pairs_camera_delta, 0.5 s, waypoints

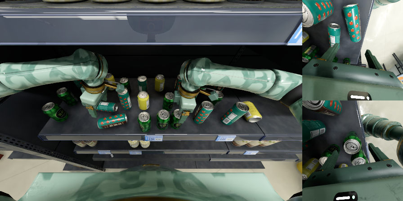R 133 48 462, -1 64 77, -9 77 -64, 93. L -227 26 444, -26 59 76, -15 76 -64, 82. Base. Head 0 50. Camera 525, 0 -64 -77

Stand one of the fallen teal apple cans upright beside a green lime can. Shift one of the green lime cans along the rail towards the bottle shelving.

R: position x=+2 y=+0 z=+1 rotation rx=+0.0 ry=+0.3 rz=-0.1 | L: position x=+38 y=+18 z=+35 rotation rx=+0.0 ry=-17.7 rz=-13.6 | base forward=+0 left=+0 turn_left=+0.0 | head pan=-0.1 tilt=+0.0
